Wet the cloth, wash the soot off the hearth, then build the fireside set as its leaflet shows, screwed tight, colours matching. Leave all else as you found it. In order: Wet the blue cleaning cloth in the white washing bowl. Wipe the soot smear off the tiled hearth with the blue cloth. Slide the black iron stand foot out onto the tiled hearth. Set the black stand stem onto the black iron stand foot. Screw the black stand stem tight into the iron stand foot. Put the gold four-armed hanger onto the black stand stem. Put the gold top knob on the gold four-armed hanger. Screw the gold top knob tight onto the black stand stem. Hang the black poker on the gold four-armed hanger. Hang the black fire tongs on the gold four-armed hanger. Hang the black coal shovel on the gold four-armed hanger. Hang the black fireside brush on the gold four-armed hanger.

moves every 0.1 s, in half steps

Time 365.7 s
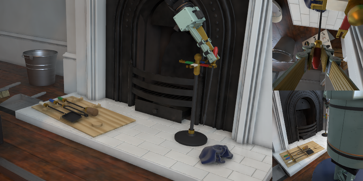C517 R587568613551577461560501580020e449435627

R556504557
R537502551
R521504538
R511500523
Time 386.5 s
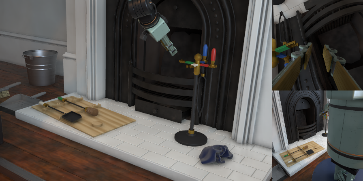C517 R540570662547562562452460578036e450410606

R397548546507526521500
R397548546503524520500
R397548546501524518503
R395550545497524517503
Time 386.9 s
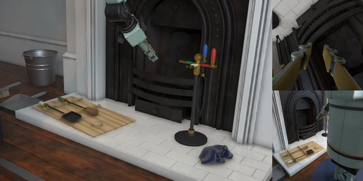C517 R518580671551566555474451583036e448409621

R395548545491522514503
R398548545489522511500
R398548545486520511500
R395550545484518510500
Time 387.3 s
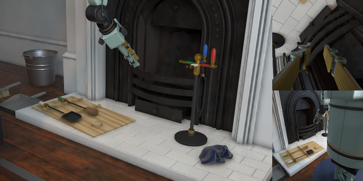C517 R495590680553574542492455589039e443410643

R397548546482518507500
R398548545479516504500
R398546545476514501500
R399548544475514500500
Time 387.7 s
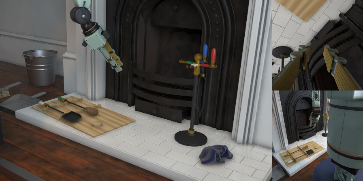C517 R473600689555580526504467594039e432415670

R399548544476512499500
R401544542476512496500
R402544544475510494500
R404544545476510493500
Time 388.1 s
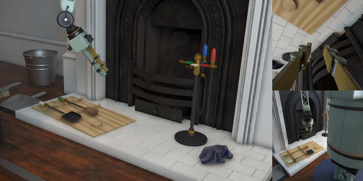C517 R452610698558581509510482598039e414424700

R405542544477510491500
R404542542479510490500
R404542542480508489500
R405544544480508489500
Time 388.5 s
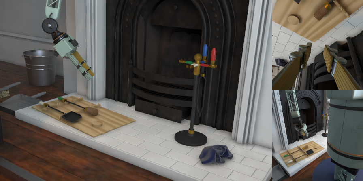C517 R431619707563577494515495599039e388437725

R404544542482510487500
R401544545484512487500
R398546545489512486500
R397546546490514487500
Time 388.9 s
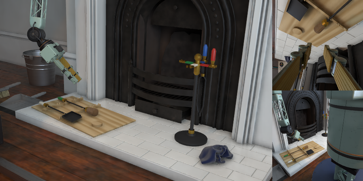C517 R410628715569570481523504597039e356452742

R397546546494516489500
R398546545497518492500
R398546542500520494500
R398546542503524497500
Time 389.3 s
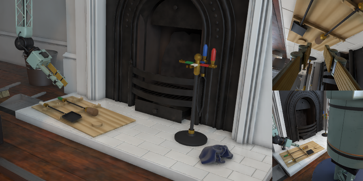C517 R388638725571563469537505593039e327467750

R398546542506526500500
R399546544508528503503
R399546544508530506500
R408544541508530509500
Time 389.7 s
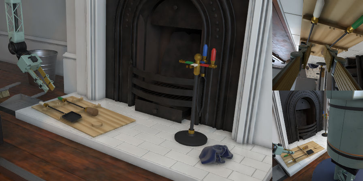C517 R365648734564564457556501583039e309478751

R426536534510526510500
R449524522510520510500
R479510510
hold
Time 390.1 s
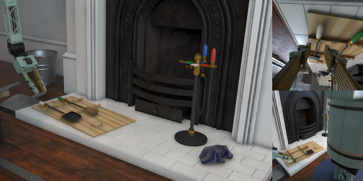C517 R352654739555568451567499574042e303482750

hold
hold
R501500501
R503500500
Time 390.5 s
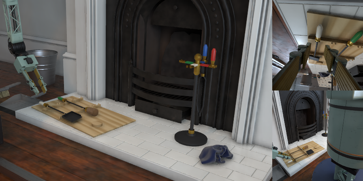C517 R353654739554569452567500574042e305481750

hold
hold
hold
R507516493
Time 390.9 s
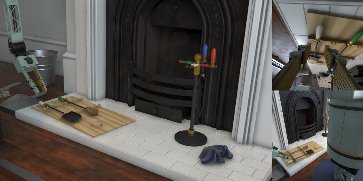C517 R353654739554569452567500574042e305481750

R513536487500502500497
R520556480
R523562480
R517560483
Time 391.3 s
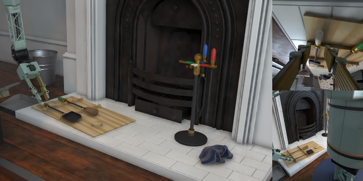C517 R358666735553569450568501573042e309492746

R511548489503498500497
R509534494
R506524494
hold
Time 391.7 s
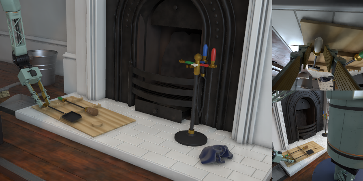C517 R359673733553569451568500573039e310501743

R500504500
hold
R500500500501500501478
hold
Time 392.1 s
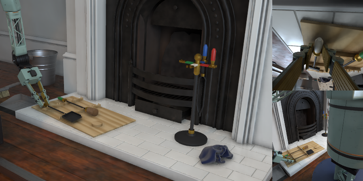C517 R359673734553570451568500574023e310500743

hold
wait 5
R497502500
hold
hold
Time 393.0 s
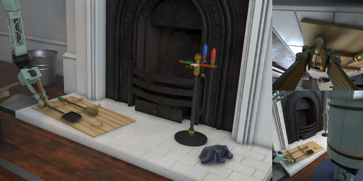C517 R359673734553569451568500574020e310500743

R499502501
hold
R500500500
R501484499
R504466496
R507444493
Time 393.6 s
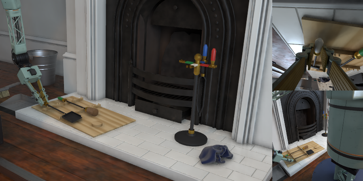C517 R359669733553570453567499574020e310496745

R511430492
R514422489494502500500
R517422486
R521420485
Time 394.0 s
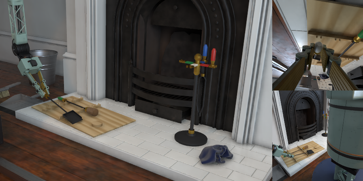C517 R362654731553571453567500574020e314478750

R526418480
R530416473
R535412468
R541414465
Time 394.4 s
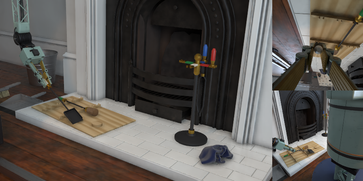C517 R368636725553571453567500575020e321458753

R545416461
R550420456
R552426453
R555432451
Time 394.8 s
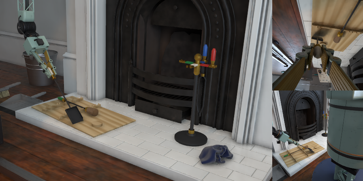C517 R378619716552571453567500574020e333441752

R560436446
R561442445
R562446444
R562454444
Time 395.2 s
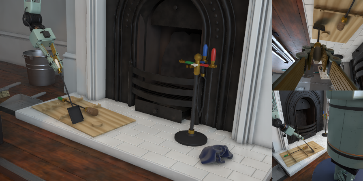C517 R391606704552571452567501574020e348428746

R561462442
R561466445
R560472446
R558478448
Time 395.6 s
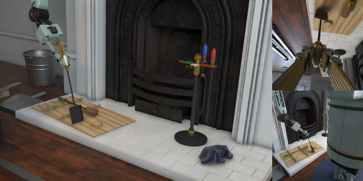C517 R405599692552570452567501574020e364421739

R554482449
R551486452
R547488456
R540480463
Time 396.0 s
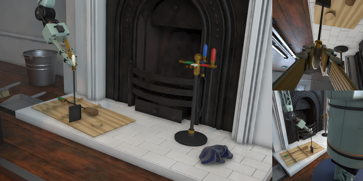C517 R416596681552570451568501574020e378419730

R530464473500500497504
R516446487
R504434496499500499490
R500422500
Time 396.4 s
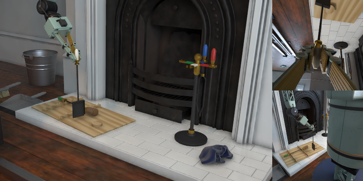C517 R420585677553570453567500574020e382408726

R500418500
R500428500
R500446500
R500470500
